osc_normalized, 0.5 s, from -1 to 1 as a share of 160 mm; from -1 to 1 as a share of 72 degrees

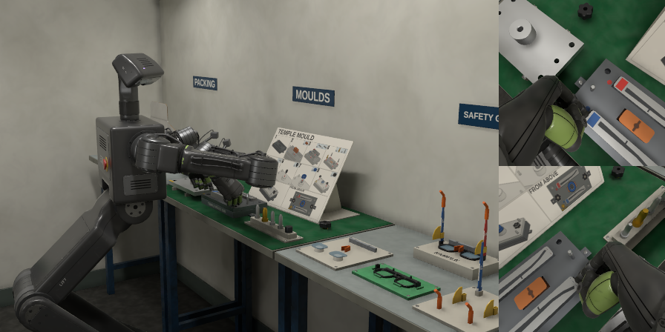R 366 -28 53, 23 60 -77, 60 -71 -37, 0, tips 21 44 80, 17 49 125, 6 44 75, -10 40 66, -22 39 60. L 343 134 54, 21 -54 -81, -29 -83 48, 0, tips 21 -44 80, 17 -48 125, 6 -44 75, -10 -40 66, -22 -38 59. Base. Camera -385 -1927 600, 38 90 -20, 92 -39 -1

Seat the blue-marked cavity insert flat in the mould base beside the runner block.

[-0.006, -0.001, -0.022, 0.000, 0.000, 0.000, 1.00, 0.000, 0.000, 0.000, 0.000, -0.011, -0.006, 0.000, 0.000, 0.000, 0.000, 0.000, 0.000, 0.000, 0.000, 0.000, -0.006, 0.001, -0.025, 0.000, 0.000, 0.000, 1.00, 0.000, 0.000, 0.000, 0.002, 0.005, -0.010, 0.000, 0.000, 0.000, 0.000, 0.000, 0.000, 0.000, 0.000, 0.000, 0.000, 0.000, 0.000]
